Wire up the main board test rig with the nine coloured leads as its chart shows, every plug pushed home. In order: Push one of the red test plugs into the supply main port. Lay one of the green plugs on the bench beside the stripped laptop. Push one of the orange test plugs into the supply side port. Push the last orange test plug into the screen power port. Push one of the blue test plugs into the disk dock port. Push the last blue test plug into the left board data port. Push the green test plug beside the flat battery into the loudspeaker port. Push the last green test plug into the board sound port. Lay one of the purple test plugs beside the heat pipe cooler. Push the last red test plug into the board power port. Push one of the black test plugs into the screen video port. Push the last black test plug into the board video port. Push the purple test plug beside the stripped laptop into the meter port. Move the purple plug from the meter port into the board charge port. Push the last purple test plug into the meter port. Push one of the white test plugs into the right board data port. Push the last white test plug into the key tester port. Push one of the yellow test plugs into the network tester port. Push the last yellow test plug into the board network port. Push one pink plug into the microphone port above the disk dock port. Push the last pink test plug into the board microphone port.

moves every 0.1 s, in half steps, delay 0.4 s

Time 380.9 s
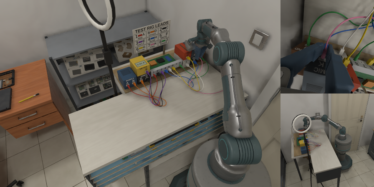C547 R595692513502600507410505458010e593615413

R495496506
R493496507
R492496510
R492496510
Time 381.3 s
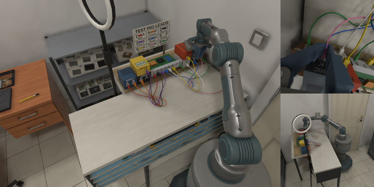C547 R594692513503600505409505458010e592617415

R492496510
hold
hold
R497496499
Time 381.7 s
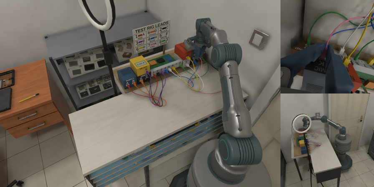C547 R594692514504600505409505458010e592620416

R499496496
hold
hold
R498496494500500500540
R498496497
